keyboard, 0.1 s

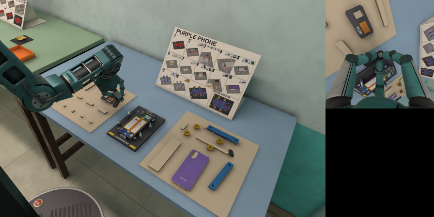R -152 643 760, 29 91 30, 95 -31 -1, 16, tips 0 -17 152, 14 8 152, -14 8 151. Base. Camera 719, 4 68 73, 100 -6 0

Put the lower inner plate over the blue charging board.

> d4 s15 e7 j3 x15 index 0 0 1
